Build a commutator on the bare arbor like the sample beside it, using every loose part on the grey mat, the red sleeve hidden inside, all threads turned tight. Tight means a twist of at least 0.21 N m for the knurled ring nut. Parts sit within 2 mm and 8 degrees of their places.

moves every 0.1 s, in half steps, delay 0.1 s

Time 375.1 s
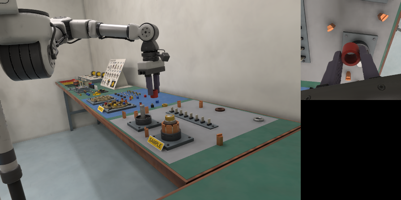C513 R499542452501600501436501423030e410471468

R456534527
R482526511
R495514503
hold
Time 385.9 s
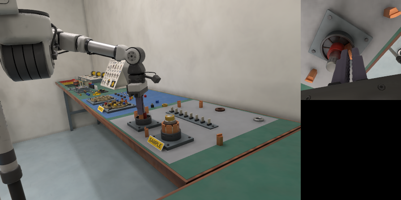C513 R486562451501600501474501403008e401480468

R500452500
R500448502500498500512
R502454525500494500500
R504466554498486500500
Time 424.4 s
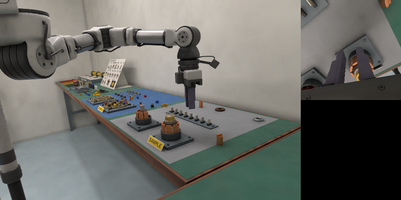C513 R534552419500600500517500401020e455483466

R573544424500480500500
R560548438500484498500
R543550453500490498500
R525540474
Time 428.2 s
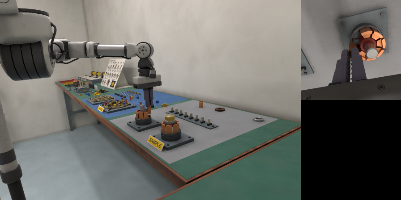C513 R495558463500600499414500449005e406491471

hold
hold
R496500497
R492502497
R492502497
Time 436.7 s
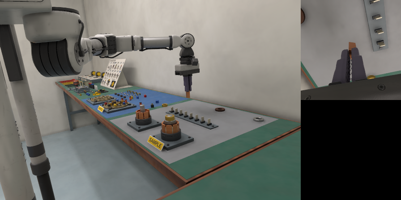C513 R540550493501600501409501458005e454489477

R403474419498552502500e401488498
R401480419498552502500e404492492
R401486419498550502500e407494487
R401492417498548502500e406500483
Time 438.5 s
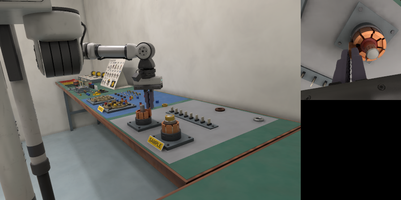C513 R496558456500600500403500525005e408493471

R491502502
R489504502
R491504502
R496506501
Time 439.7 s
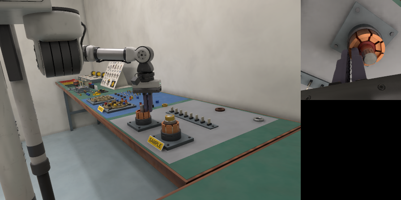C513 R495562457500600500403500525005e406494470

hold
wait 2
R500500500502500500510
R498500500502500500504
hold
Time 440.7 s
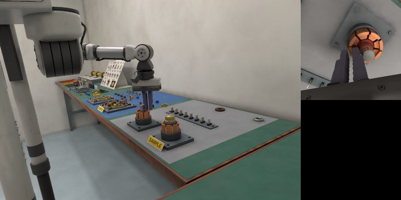C513 R495559457500600501403500525008e406493470

R540468550507524497500
R561478580513540494504
R574494597516556493500
R579508602516564489500
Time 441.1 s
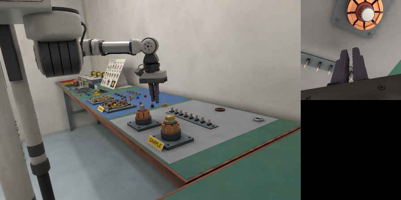C513 R504553470504600507411500546008e411490472

R579524600517564487500
R574536593515560486500
R561544576510548488500
R545548555508532491500
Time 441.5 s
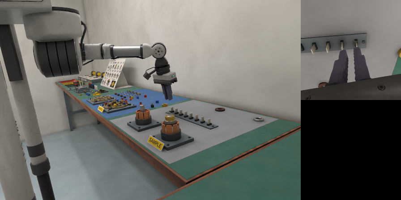C513 R520559490516598512440500580012e420494475

R527540531505518493500e512538502
R512530514
hold
R500506500
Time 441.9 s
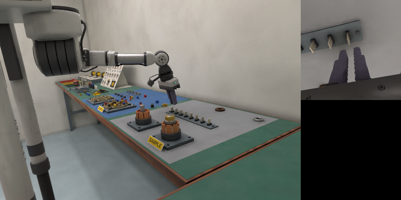C513 R525566496521597513449500586012e423502476

hold
hold
R500506498
R498514498
R498522500
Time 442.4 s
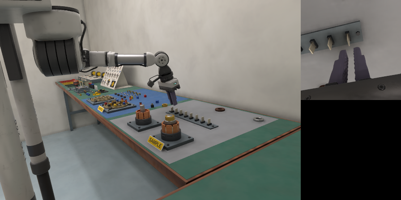C513 R525567496521597513449500586012e423502476

R500526500500500500488
R500518500
hold
hold
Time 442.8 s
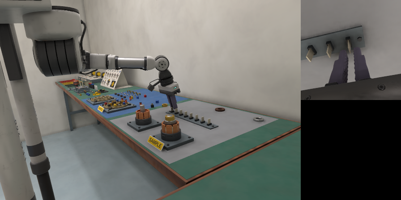C513 R525571496521597513449500586012e423504476

hold
hold
R500498500
R500486500
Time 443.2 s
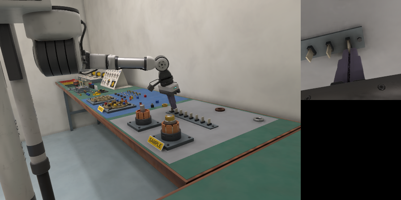C513 R525571496521597513449500586001e423504476

R498470498
R488450488497494504500
R470434474495488507500
R444430449492478513500
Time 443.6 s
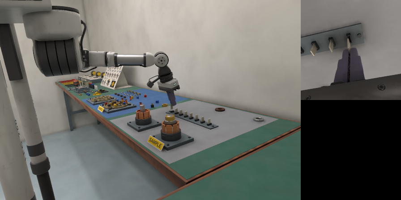C513 R523564494520597512447500585001e421498476

R420438426487468516500
R406454412485462518500
R403472409483464517500e443474477
R415496419485470514500e447492478
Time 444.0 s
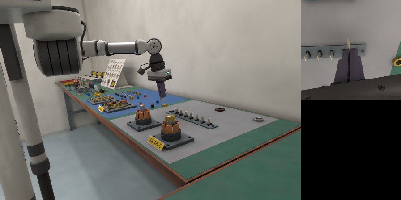C513 R509552481509599508431500573001e414490473

R434516437490480510500e457504482
R462524463493490505500
R482524485496496501500
R495514495498498502500
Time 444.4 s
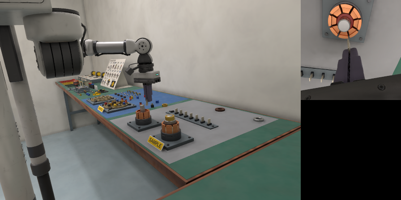C513 R495554467501600501421500561001e404490469

hold
hold
hold
R500504500
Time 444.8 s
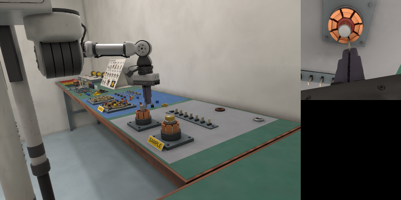C513 R494556467500600500420500560001e404491469

R500506500
R500508500
R500508500
R500512500
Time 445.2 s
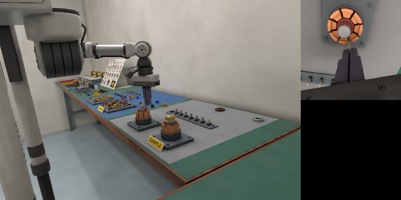C513 R494557467500600500420500560001e404491469

R500514500
R500518500
R500520500
R500520500
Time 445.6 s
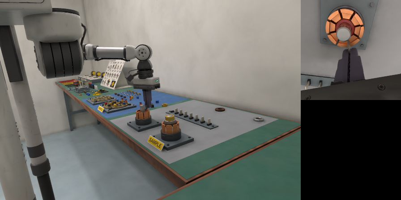C513 R494560467500600500420500560001e404493469

R500518500
R500514500
R500510500
R500508500
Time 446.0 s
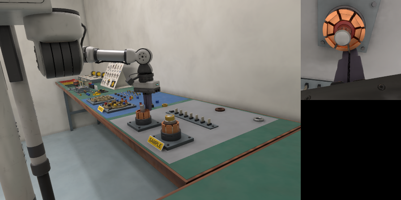C513 R494564467500600500420500560001e404495470

hold
R502502500
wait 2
R502500500500500498511
hold
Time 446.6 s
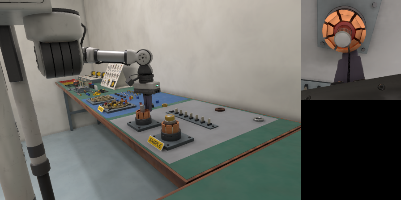C513 R494564467500600500420500560001e404495470

hold
hold
hold
hold
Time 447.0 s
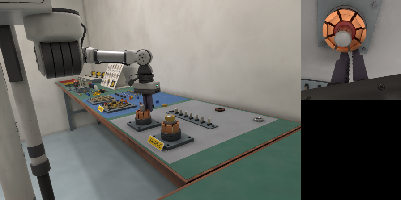C513 R494564467501600500420501560012e404495470

R498498500
R498490500
R502482502
R513474508502502500500
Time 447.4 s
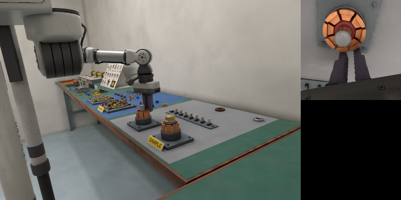C513 R494563467501600500420501560012e404494470

R529472518504506499500
R564478540509518494500
R597486560513532486500
R613502570515540482500
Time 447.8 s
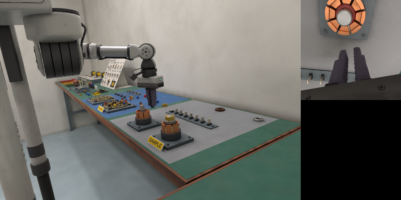C513 R504558473504600505426500568012e413493473

R613516570518540481500
R595530558515532482500
R573538544510524488500
R542534526505514493500
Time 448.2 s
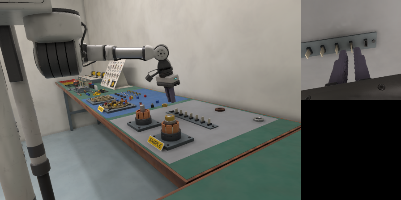C513 R524561485517598511444500583012e424496476

R518526511
Re498516500
R500506500500500498500
R500502500
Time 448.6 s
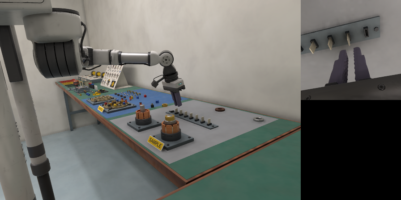C513 R529566488521597512450500586012e428501477

hold
R500500500
R500506500
R500514500
R500522500
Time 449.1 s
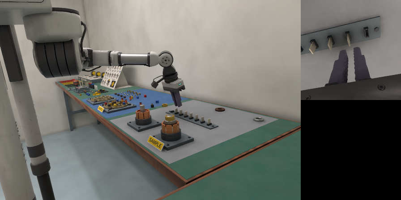C513 R529567488521597513450500586012e427502477

R500524500500500500488
R500516500
hold
hold
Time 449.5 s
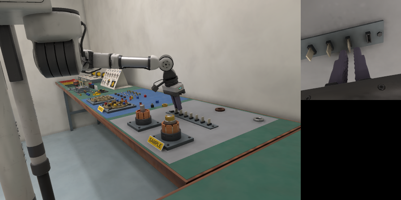C513 R529571488521597512450500586012e427504477

hold
hold
R500498500
R500486500
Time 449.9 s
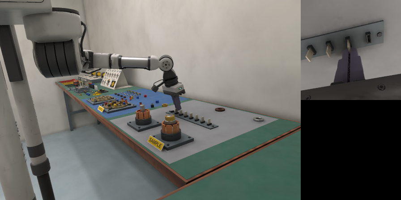C513 R529571488521597513450500586001e427504477

R498472498
R486450487497504504500
R471434472497512508500
R444430449494524513500
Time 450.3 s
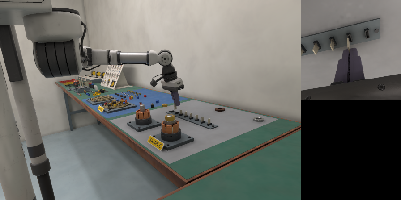C513 R527563486520597511451500587001e426500477

R420438426490532519500
R406454414492536521500e442468483
R402472411492538523500
R413498421494530519500
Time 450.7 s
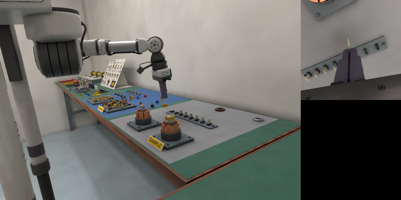C513 R510552471509600503473499596001e417491474

R432518439496520513500
R460526464497512508500
R484522485
R497514495
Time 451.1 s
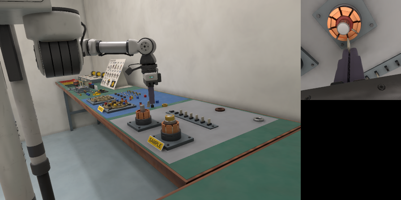C513 R498555460501600500487500599001e408490471

hold
hold
hold
R500502500
R500506500
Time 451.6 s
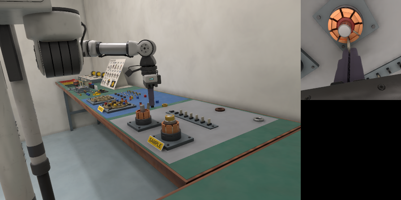C513 R498556460501600500486500599001e409490471

R500508500
R500508500
R500512500
R500514500
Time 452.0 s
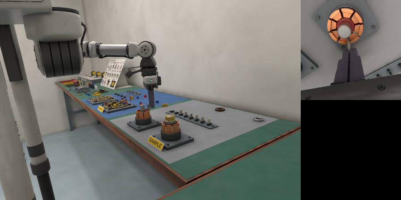C513 R498558460501600500486500599001e409491471

R500518500
R500520500
R500520500
R500518502
